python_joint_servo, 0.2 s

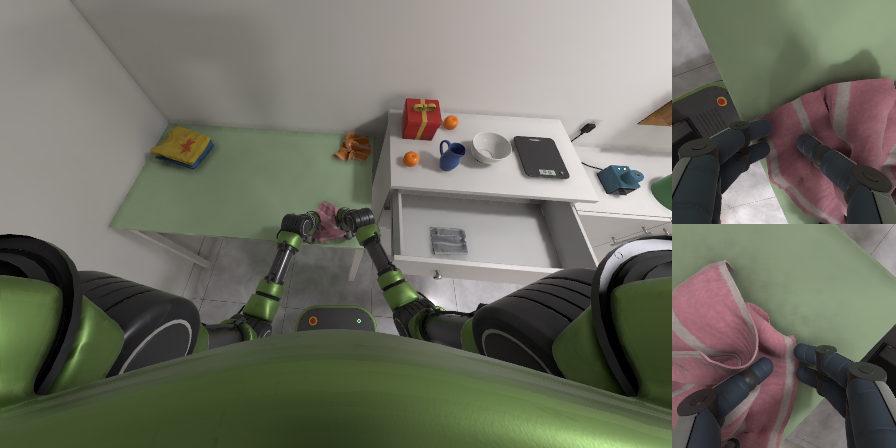R joints -22 -1 89 10 -49 164, 486 -39 797, 0 1 -100, -83 -56 -1, 19, tips 0 -19 145, 12 18 146, -12 18 146. L joints -15 -6 95 11 -50 163, 468 98 798, 0 0 -100, 88 -47 0, 23, tips 0 21 146, 12 -20 147, -12 -20 147. Torso joints 699. Base. Head 0 64. Camera 92 0 1684, 43 0 -90, 0 -100 0
right.servo_j([-0.386, -0.012, 1.559, 0.183, -0.861, 2.863])
right.gripper.move(0.019)
right.move_thumb(0.000, -0.019, 0.145)
right.move_index(0.012, 0.018, 0.146)
right.move_middle(-0.012, 0.018, 0.146)
left.servo_j([-0.268, -0.113, 1.666, 0.189, -0.872, 2.847])
left.gripper.move(0.023)
left.move_thumb(0.000, 0.021, 0.146)
left.move_index(0.012, -0.020, 0.147)
left.move_middle(-0.012, -0.020, 0.147)
torso.move(0.699)
base.move(0.000, 0.000, 0.000)
head.move(0.002, 1.121)

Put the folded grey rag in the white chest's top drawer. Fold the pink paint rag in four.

right.servo_j([-0.386, -0.010, 1.549, 0.181, -0.862, 2.863])
right.gripper.move(0.013)
right.move_thumb(0.000, -0.016, 0.145)
right.move_index(0.012, 0.014, 0.146)
right.move_middle(-0.012, 0.014, 0.146)
left.servo_j([-0.268, -0.113, 1.659, 0.190, -0.867, 2.845])
left.gripper.move(0.013)
left.move_thumb(0.000, 0.015, 0.146)
left.move_index(0.012, -0.015, 0.147)
left.move_middle(-0.012, -0.015, 0.147)
